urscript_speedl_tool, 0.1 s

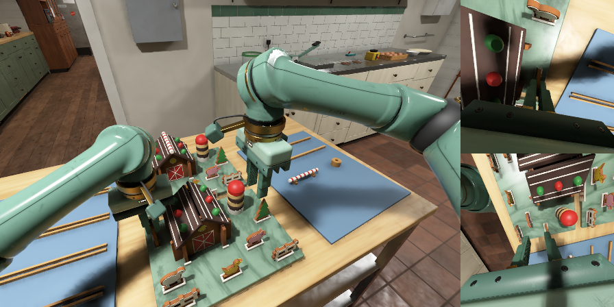R 55 297 319, -1 100 0, -43 -1 90, 29. L -174 402 299, -1 100 1, -90 -1 -43, 6. Base. Head -26 34. Camera 477, 0 56 83, 100 0 0

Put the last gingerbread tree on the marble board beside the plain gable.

speedl(in_tool([0.000, 0.000, 0.000, 0.00, 0.00, 0.00]), a=5) # right
rq_move(189) # right
speedl(in_tool([0.004, 0.013, 0.017, 0.00, 0.00, 0.00]), a=5) # left
rq_move(241) # left
set_base([0.000, 0.000, 0.00])
set_head([0.00, 0.00])
